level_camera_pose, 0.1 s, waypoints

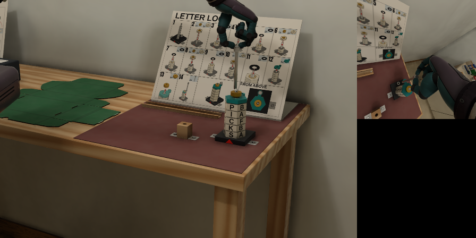R 147 243 1248, 0 100 0, 96 0 27, 4, tips 17 33 107, 19 58 108, 7 45 63, -10 43 56, -22 42 51. Base. Camera 465, 0 32 95, 100 -1 0
R537561562500600500596500527004t500500500i500500500m500500500r500500500l500500500 B500500500

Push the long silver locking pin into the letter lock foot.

R539561561500600500596500527000t500505497i501493496
